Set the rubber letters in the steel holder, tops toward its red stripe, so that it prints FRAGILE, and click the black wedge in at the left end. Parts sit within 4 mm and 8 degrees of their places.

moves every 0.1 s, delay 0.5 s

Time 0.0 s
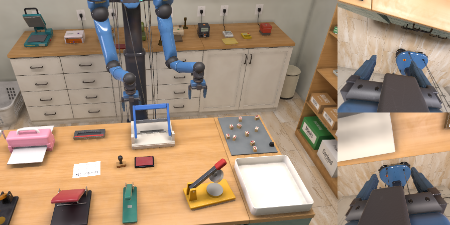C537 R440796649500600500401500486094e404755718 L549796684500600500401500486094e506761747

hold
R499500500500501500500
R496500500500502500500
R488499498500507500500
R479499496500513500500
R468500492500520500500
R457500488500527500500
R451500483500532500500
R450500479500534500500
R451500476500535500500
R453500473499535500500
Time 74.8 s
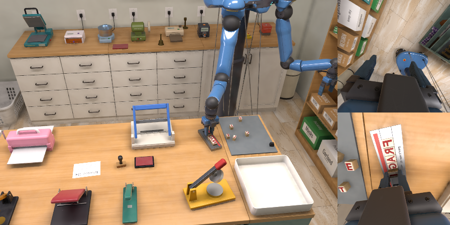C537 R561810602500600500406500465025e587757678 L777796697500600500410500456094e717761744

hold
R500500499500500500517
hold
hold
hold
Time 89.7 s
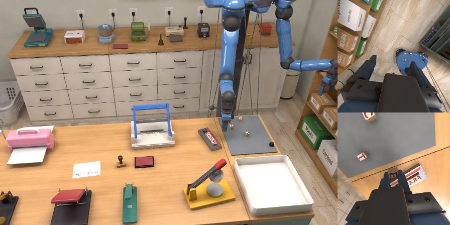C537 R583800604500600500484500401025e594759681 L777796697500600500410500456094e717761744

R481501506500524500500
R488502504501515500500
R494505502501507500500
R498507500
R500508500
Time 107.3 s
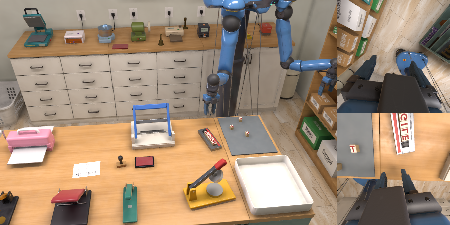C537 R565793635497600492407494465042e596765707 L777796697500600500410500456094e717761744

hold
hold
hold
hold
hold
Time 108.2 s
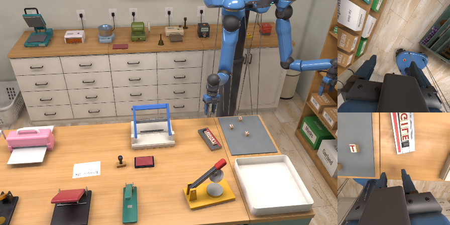C537 R565793635497600492407494465042e596765707 L777796697500600500410500456094e717761744

done
